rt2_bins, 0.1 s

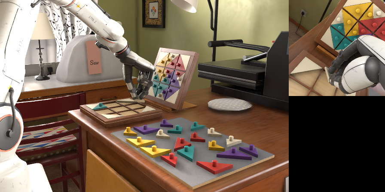R 608 435 72, 2 4 -100, 98 17 3, 1, tips 21 55 176, 34 77 178, 9 78 177, -14 60 80, -31 60 73. Camera 89 -664 371, 44 87 -24, 89 -45 0

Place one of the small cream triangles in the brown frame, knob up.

0 128 128 126 131 129 127 255 128 128 128 128 128 128 128 128 128 128 128 128 128 128 128
